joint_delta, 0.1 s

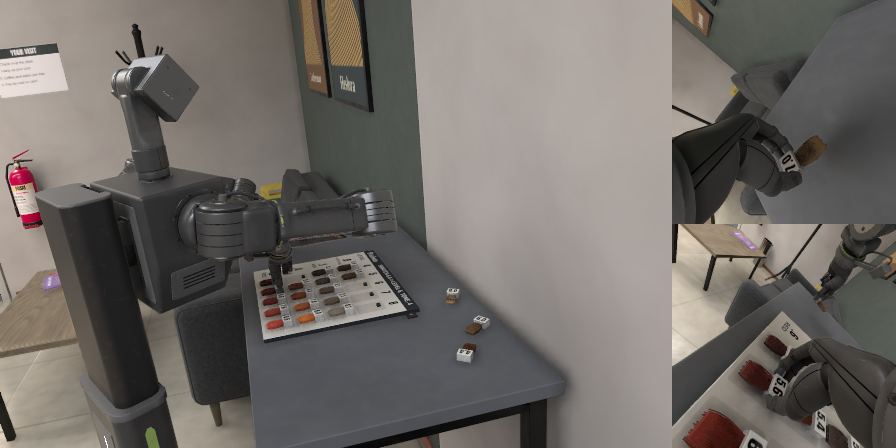R joints 83 17 -109 121 39 -54 62, 356 93 17, 0 0 -100, 51 86 0, 23, tips 12 20 105, 21 55 105, 6 56 105, -8 36 47, -18 35 43. L joints 92 69 -110 113 45 -72 94, 511 367 50, 0 0 -100, -79 -62 0, 22, tips 13 -21 104, 19 -55 105, 4 -55 105, -8 -34 48, -18 -35 43. Torso joints 733. Base. Camera -353 -1023 602, 61 73 -31, 74 -67 -11

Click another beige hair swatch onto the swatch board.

R499499499497500500499501t500500500i500502500m500502500r500499500l501499501 L500514498524492515478485t501475491i499514496m500512495r500500500l500500500 B500500500
